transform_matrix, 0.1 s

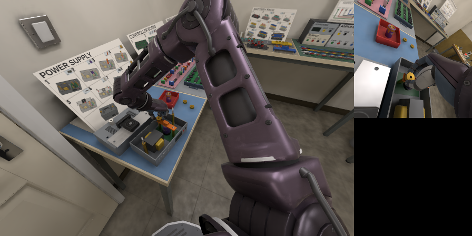R 494 -177 83, 0 0 -100, 9 -100 0, 16, tips 13 24 105, 20 54 105, 5 53 105, -9 35 47, -18 35 43. Base. Head -31 46. Camera 121 -43 482, 60 -36 -72, -51 -86 0
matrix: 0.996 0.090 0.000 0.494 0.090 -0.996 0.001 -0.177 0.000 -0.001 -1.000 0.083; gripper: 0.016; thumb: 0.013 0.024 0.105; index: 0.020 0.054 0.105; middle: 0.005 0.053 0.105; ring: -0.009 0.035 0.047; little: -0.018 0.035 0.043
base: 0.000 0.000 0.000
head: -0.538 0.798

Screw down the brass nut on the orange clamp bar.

matrix: 0.995 0.098 -0.003 0.494 0.098 -0.995 0.002 -0.177 -0.003 -0.002 -1.000 0.084; gripper: 0.001; thumb: 0.015 0.038 0.101; index: 0.019 0.047 0.103; middle: 0.005 0.046 0.103; little: -0.018 0.034 0.043
